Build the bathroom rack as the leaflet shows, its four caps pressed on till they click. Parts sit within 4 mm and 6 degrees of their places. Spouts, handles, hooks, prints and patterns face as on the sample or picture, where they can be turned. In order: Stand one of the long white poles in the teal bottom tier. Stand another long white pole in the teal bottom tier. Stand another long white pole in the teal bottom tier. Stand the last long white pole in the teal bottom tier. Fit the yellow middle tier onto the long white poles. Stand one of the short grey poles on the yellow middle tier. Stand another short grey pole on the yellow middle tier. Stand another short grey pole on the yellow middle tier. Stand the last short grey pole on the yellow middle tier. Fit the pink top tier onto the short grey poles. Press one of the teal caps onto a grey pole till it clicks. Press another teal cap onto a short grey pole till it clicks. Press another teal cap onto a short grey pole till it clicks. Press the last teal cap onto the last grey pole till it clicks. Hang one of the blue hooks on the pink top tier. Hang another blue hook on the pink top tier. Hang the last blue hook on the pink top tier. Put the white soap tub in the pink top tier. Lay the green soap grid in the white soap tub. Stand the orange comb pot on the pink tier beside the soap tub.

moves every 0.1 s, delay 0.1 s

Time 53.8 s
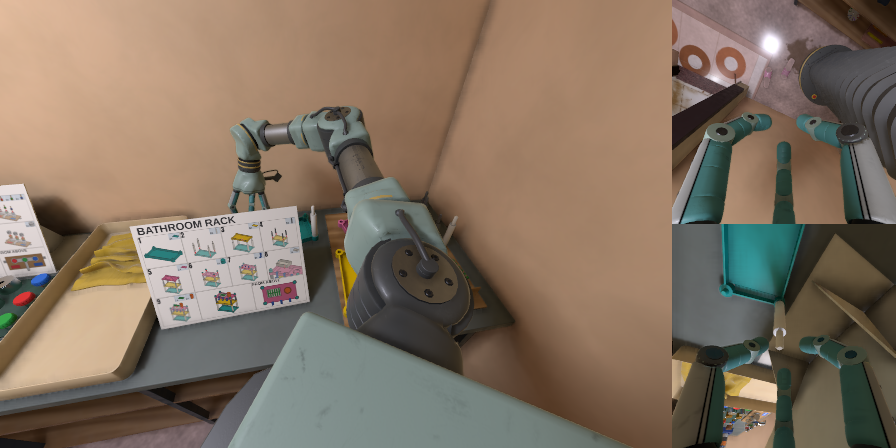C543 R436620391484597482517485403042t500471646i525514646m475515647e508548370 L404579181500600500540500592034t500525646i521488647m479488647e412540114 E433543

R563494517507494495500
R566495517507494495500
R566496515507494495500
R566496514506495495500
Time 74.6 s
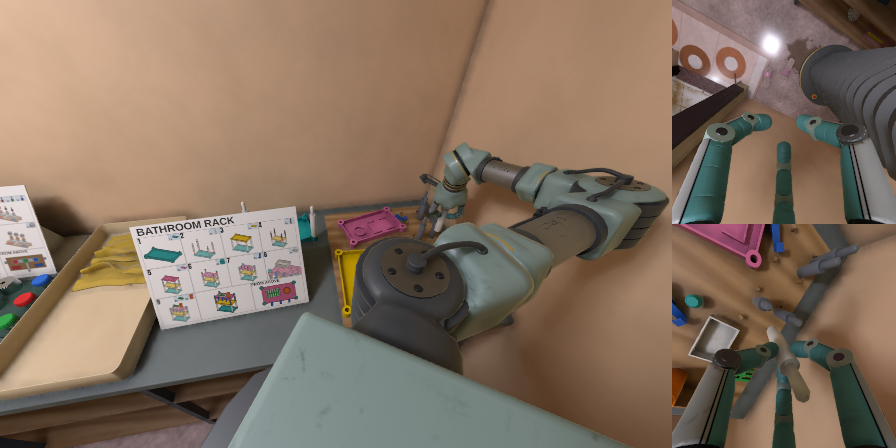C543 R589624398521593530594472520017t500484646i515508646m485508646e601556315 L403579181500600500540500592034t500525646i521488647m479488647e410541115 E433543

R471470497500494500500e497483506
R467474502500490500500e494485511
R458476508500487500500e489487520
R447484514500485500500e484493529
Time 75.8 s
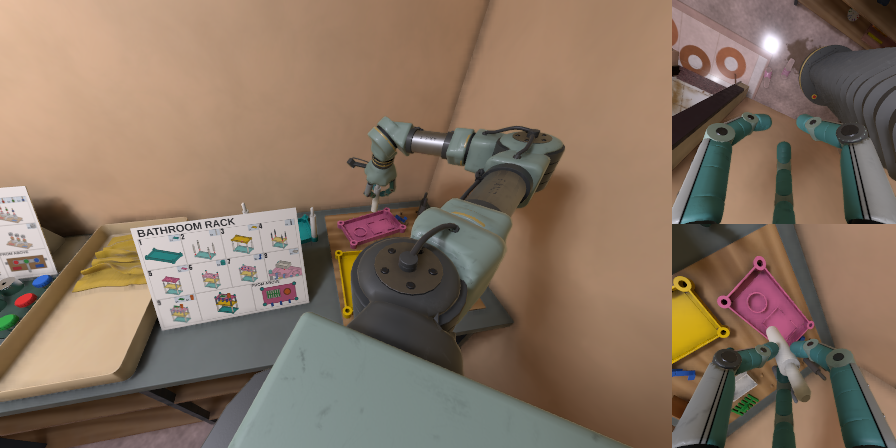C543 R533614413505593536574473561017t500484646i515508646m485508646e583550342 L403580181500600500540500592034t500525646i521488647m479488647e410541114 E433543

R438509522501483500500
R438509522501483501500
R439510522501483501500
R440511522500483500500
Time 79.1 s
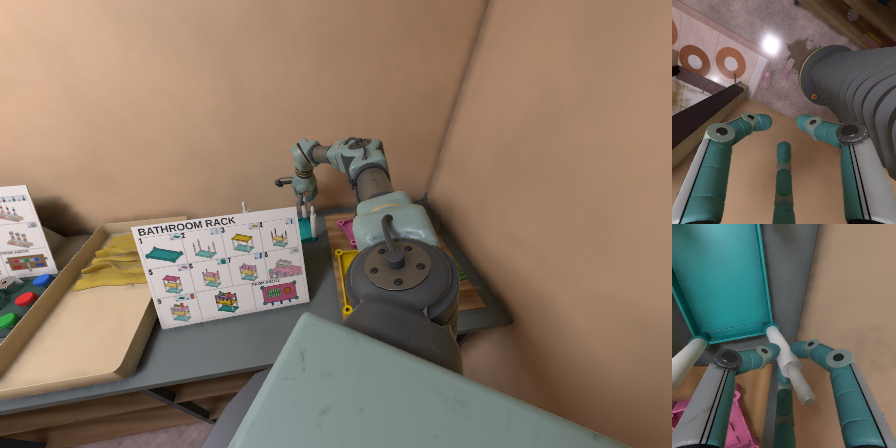C543 R470642439488596525523478595016t500487645i515509646m486509645e518565371 L404580181500600500540500592034t500525646i521488647m479488647e411541115 E433543

R502513501i473484481m526483482
R502513501
R502513501499500499500
hold
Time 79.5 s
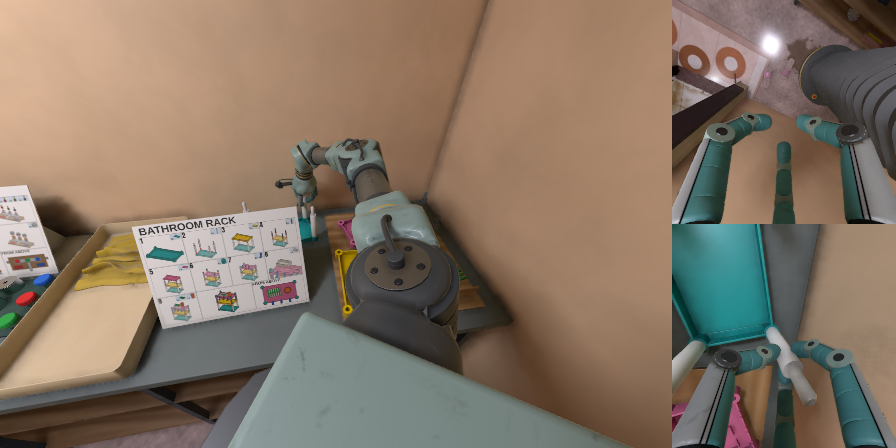C543 R469643439488596525523478595015t500487644i515509646m487510645e517565371 L404580182500600500540500592034t500525646i521488647m479488647e411541116 E433543

R502512501t500514493i479488487m520487488
R502509500t500505498i492495497m507495497
R501506500t500499500i501500500m499500500
R501503500t500497500i501501500m498500500
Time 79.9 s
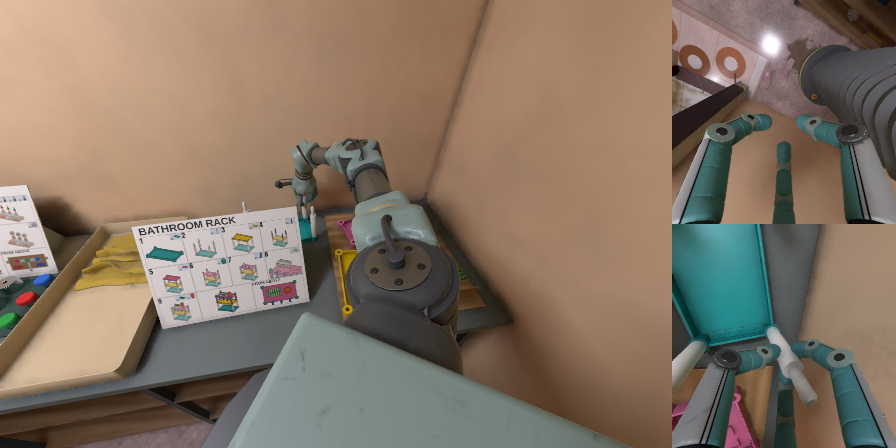C543 R469643439488596525523478595017t500487644i516509646m486511645e517565371 L404580182500600500540500592034t500525646i521488647m479488647e411541116 E433543

R501499500t500496501i502501500m498501500
R501494498t500496500i503502500m498502500
R502492497t500491501i505503500m494503500
R501490496t500490501i505503500m494502501
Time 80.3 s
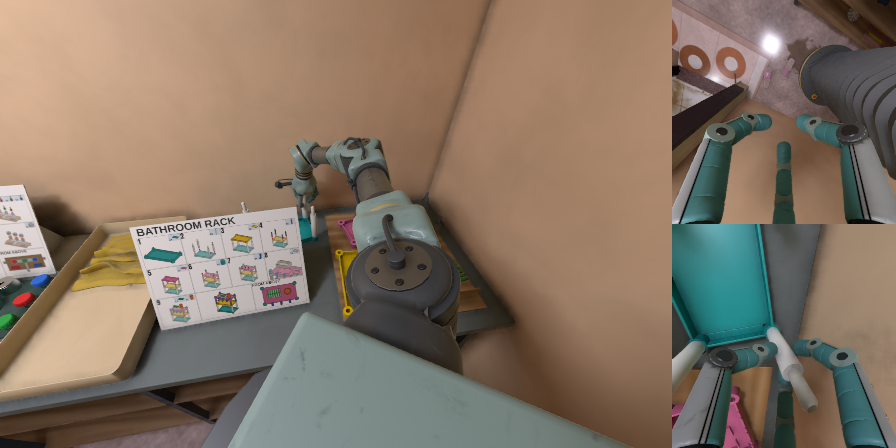C543 R470643437489596524523479595024t500482645i518511646m483512645e518565369 L404579181500600500540500592034t500525646i521488647m479488647e411541114 E433543

R501487497t500493501m495501501
R500480499t500497501
R501475500
R501472499
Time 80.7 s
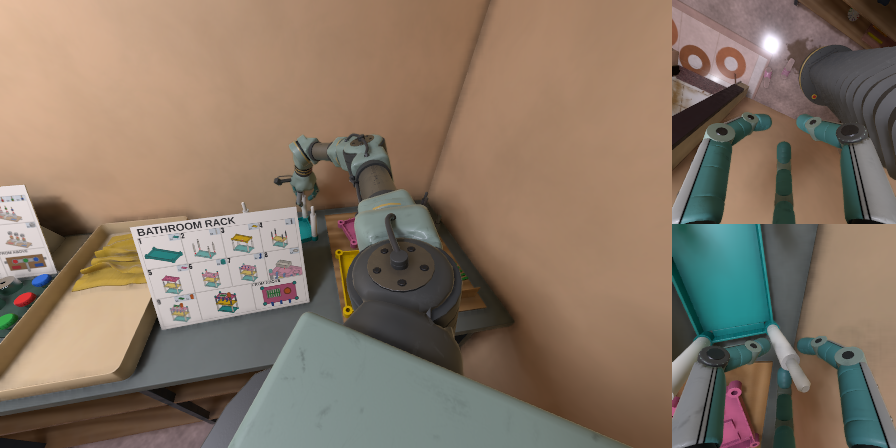C543 R470639437488596524523479595036t500474646i523513646m478513646e519563370 L404579181500600500540500592034t500525646i521488647m479488647e411541114 E433543

R501474498
R500478498
R501483499
hold
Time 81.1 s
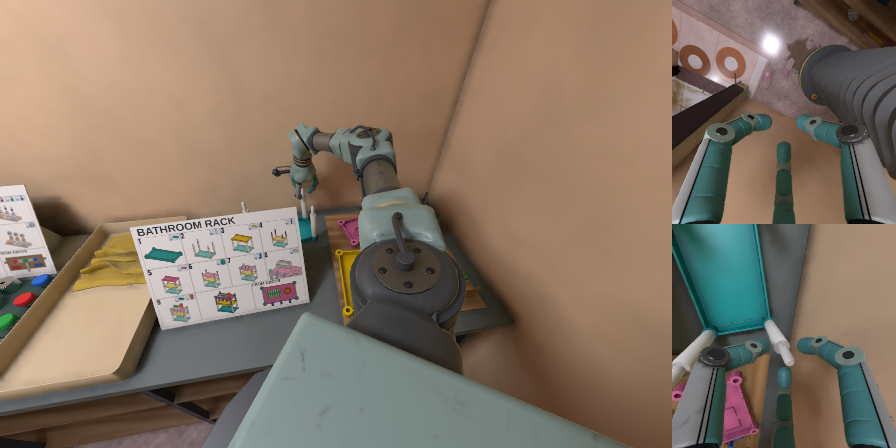C543 R470630437488596524523479595037t500474646i523513646m478513646e522559370 L404579181500600500540500592034t500525646i521488647m479488647e411541114 E433543

hold
R500498498
hold
hold
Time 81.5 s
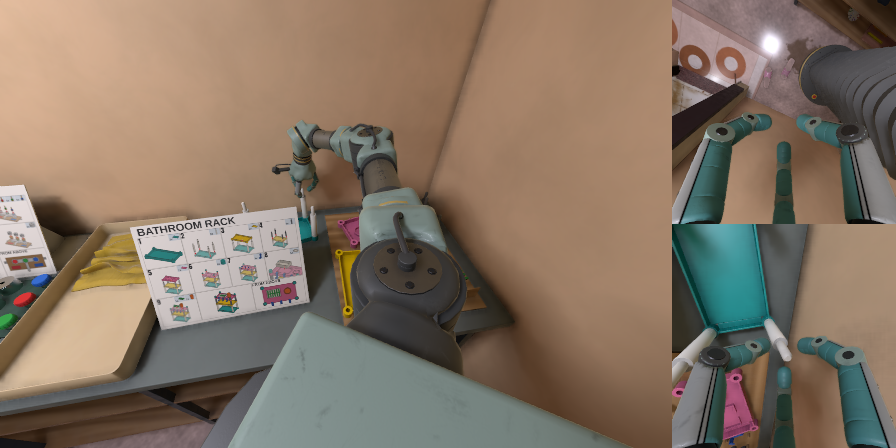C543 R470629437488596524523479595037t500474646i523513646m478513646e522558370 L404579181500600500540500592034t500525646i521488647m479488647e411541114 E433543

R502492495t500495500i504502500m495502500
R502487490t500487500i511507500m488506500
R504485477t500479500i518510500m482510500
R506487464t500475500i523513500m478513500
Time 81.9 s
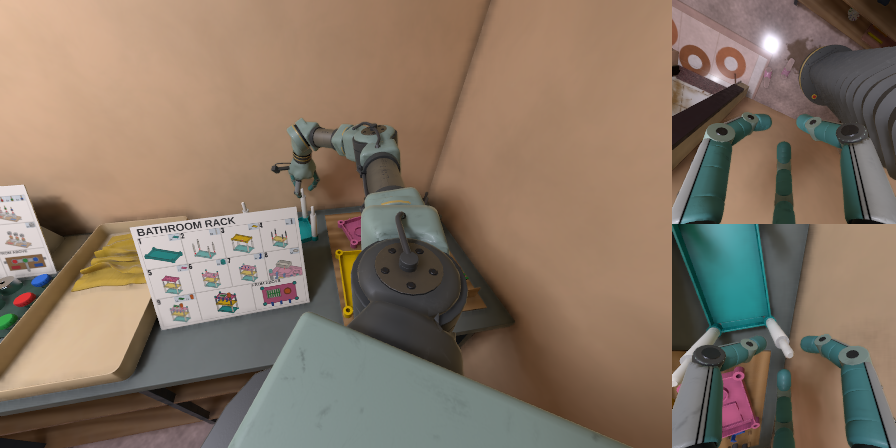C543 R470627435488596524523479595052t500465646i529517647m471517646e524558370 L404579181500600500540500592034t500525646i521488647m479488647e411541114 E433543

R509490453t500473500i524514500m476514500
R509491450t500473500i525514500m475514500
R511493453499499500500t500473500i525514500m475514500
R514494459498498499500t500482500
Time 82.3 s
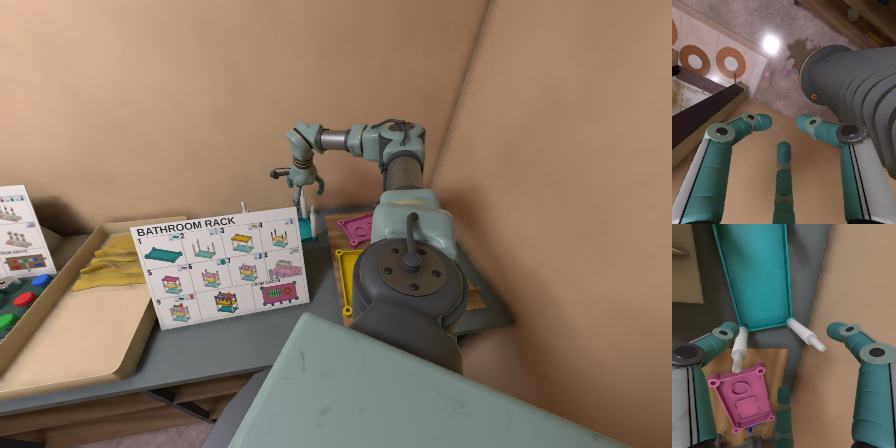C543 R472624420488596525523478595118t500432647i558533647m443533647e537555368 L404579181500600500540500592034t500525646i521488647m479488647e411541114 E433543

R527496465497496498500t500490499
R541499469496496497500
R555501473496495497500
R561502475496495497500
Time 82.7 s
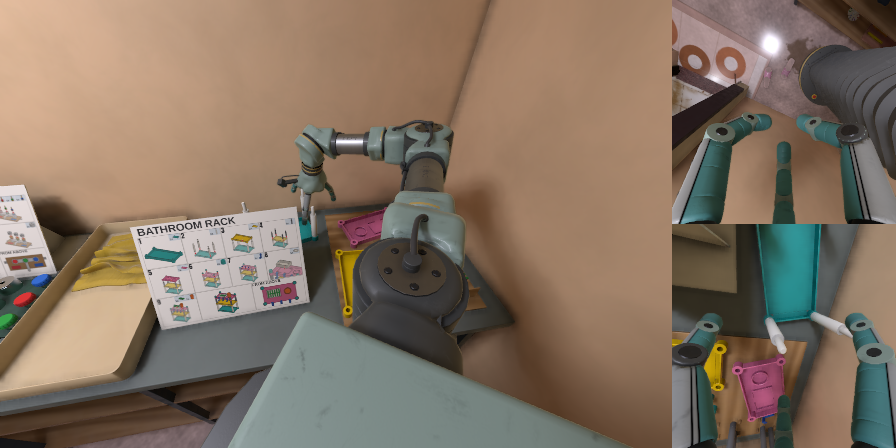C543 R483623408490597521518481596142t500418646i571541647m429541647e549555365 L404579181500600500540500592034t500525646i521488647m479488647e411541114 E433543

R562503474496494497500e550499476
R559504471495494497500e547499474
R555505464495494497500e545500472
R550504458495494497500e542497469
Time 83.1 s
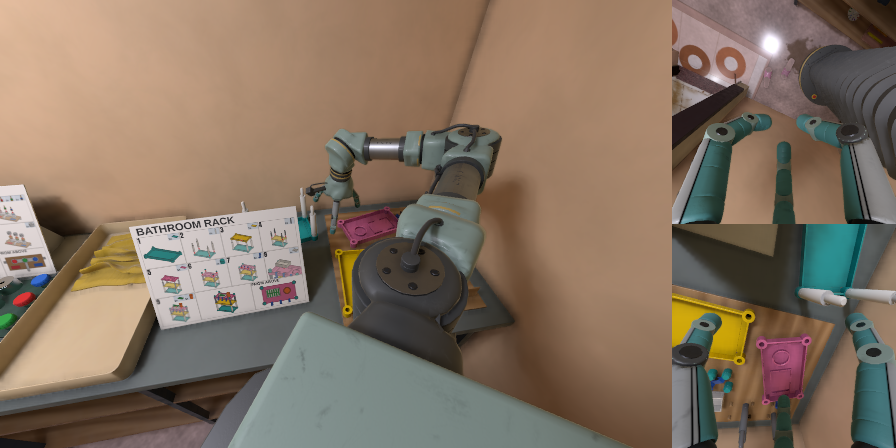C543 R504624398492598516511485598142t500417646i571541647m429541647e567553356 L404579181500600500540500592034t500525646i521488647m479488647e411541114 E433543

R542504450496495497500e538496469
R535506444496495497500e533495470
R526510440496495497500e527496474
R520516439495494497500e520497479
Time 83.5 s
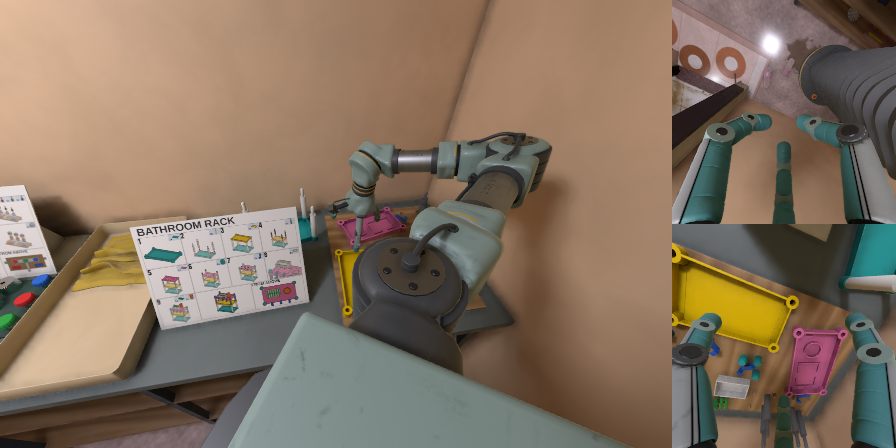C543 R518627380494599511504490599142t500417646i571541647m429541647e581553344 L404579181500600500540500592034t500525646i521488647m479488647e411541115 E433543

R512524442495494497500e513501487
R507532446495494497500e504504496
R503538453496495497500e497508505
R500541462496495497500e490510511 Le499501501
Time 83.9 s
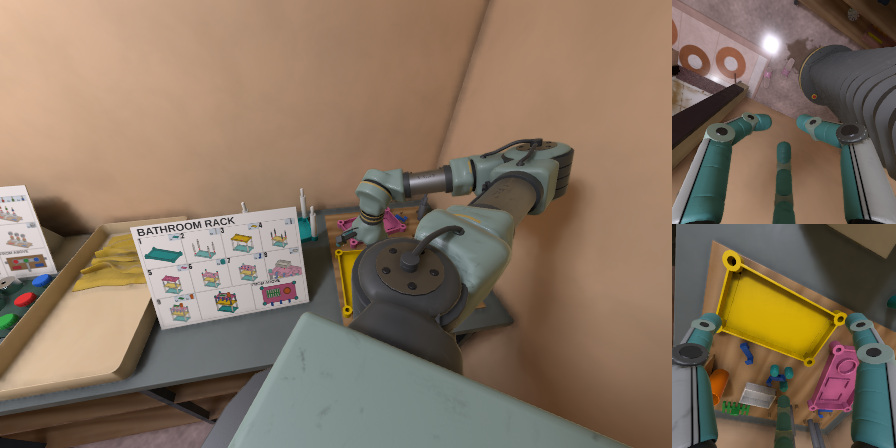C543 R522636360498600505496495600142t500417646i571541647m429541647e587553339 L403579181500600500540500592034t500525646i521488647m479488647e410541115 E433543

R500540475496496498500e486511514
R500536486497497498500e484510516
R501529494498498499500e485507514
R501521497e488504511
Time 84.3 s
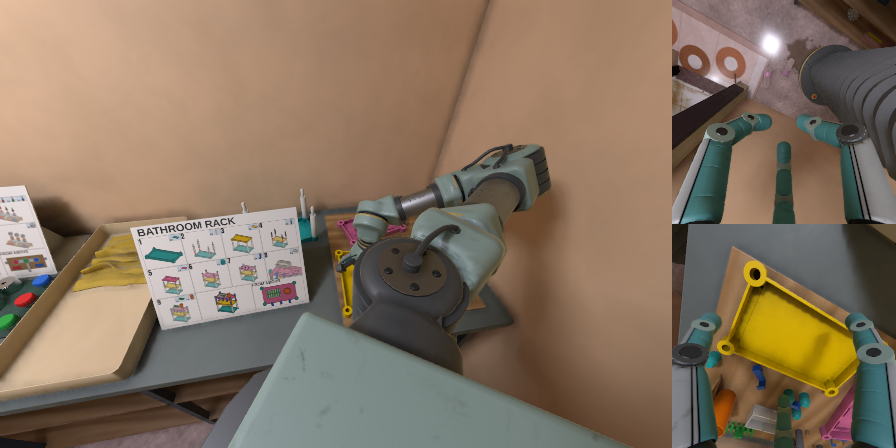C543 R522651351501600501491499600142t500417646i571541647m429541647e583556343 L403580181500600500540500592034t500525646i521488647m479488647e410541115 E433543

R501511499e492498508
R501504500e494495506
hold
R500499500
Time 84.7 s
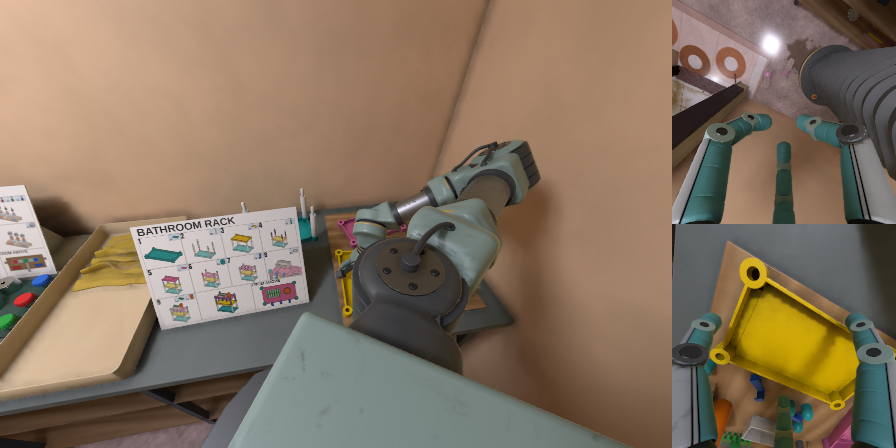C543 R522655351501600500490500600142t500417646i571541647m429541647e580556346 L404579181500600500540500592034t500525646i521488647m479488647e410541115 E433543

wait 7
Rt500499500i501501499m498501499
Rt500492495i508505495m492505495
Rt500482489i517510489m483510489
Rt500477483i521512484m479512484
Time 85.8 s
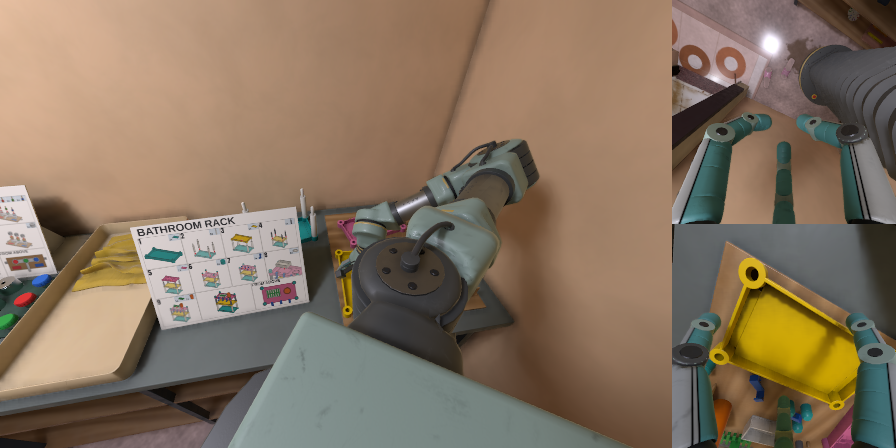C543 R522655351501600500491500600142t500415645i573542646m427542646e579556346 L404579181500600500540500592034t500525646i521488647m479488647e410541115 E433543

Rt500481485i518510485m482510485
Ri511506490
Rm495503495
Rt500499499
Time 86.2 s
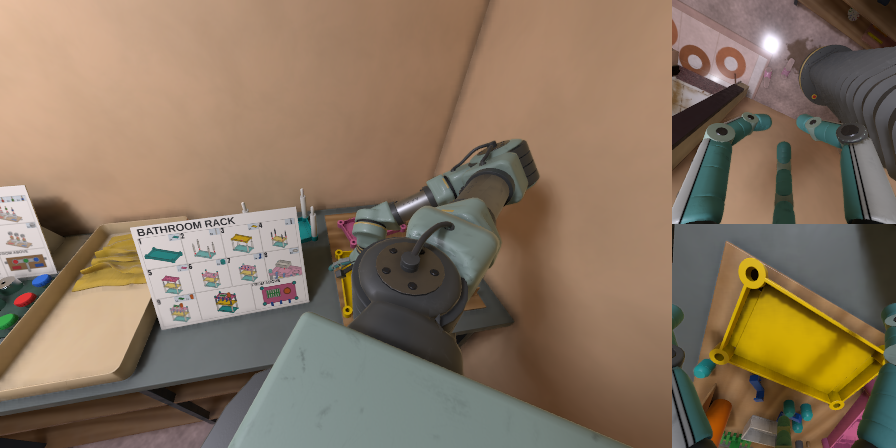C543 R522655351501600500491500600142t500392628i594554630m407554630e579556346 L404579181500600500540500592034t500525646i521488647m479488647e410541115 E433543

Ri501501499
R501501500t500509507i491495506m509495506
R502505500t500512510i488494508m511494508
R503509500t500511509i489494508m511494508e494498506
R502511499t500502501i498499501m502499501e492497508
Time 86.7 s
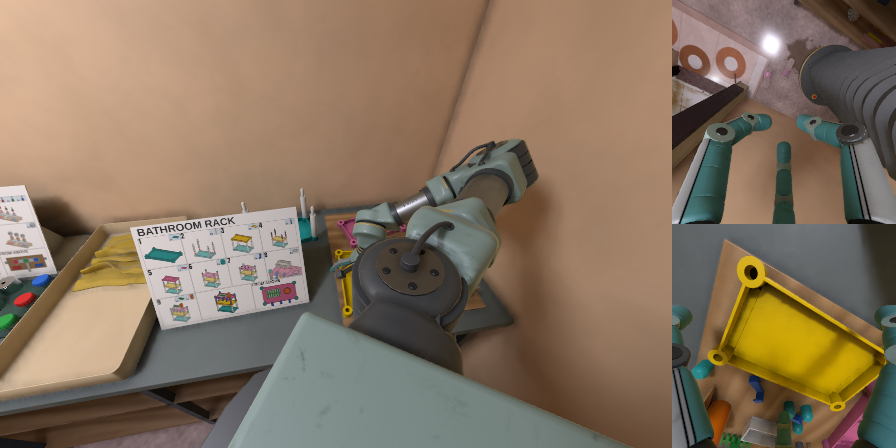C543 R522656351501600500491500600142t500400634i586550635m414549636e579556347 L404579181500600500540500592034t500525646i521488647m479488647e410541115 E433543

R501511499t500509505i488493507m512493507e490498509
R501511499t500504503i496498503m503498502e489497510
R501511499t500503503m502499502e489499509
R501511499t500498499i502501499m498501499e488498510
